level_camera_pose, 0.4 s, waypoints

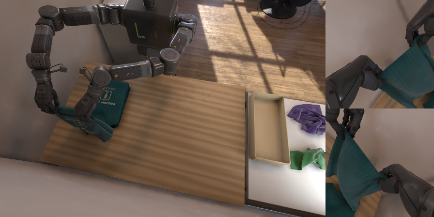R -531 751 346, 0 99 -14, -2 -14 -99, 2, tips 21 62 116, 23 81 129, 4 77 126, -12 76 122, -27 78 109. L -361 718 275, -18 95 -25, 57 30 76, 4, tips 14 -31 125, 21 -51 126, 3 -49 126, -13 -48 122, -28 -48 109. Base. Camera 1070, -1 92 40, 100 1 0
R367688337500599486498486401002t500500500i500500500m500500500r500500500l500500500 L410679319482595475557530576004t500500500i500500500m500500500r500500500l500500500 B500500500

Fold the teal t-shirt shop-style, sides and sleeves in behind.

R368687339500599489501489401000t499513490i499485499m500496499r499500500 L411680322485598486572521566000t505460481i497523489m503513493r500501499
